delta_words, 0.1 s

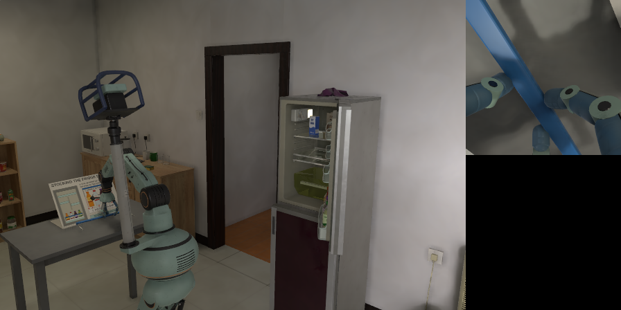R -806 906 2377, 0 100 0, 29 0 96, 42, tips 0 -39 147, 8 5 144, -35 17 147. Base. Camera 1761, 0 21 98, 100 0 0

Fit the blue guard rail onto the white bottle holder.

R up 2 tipaway 0 close 15t500501500i492496496m503502500
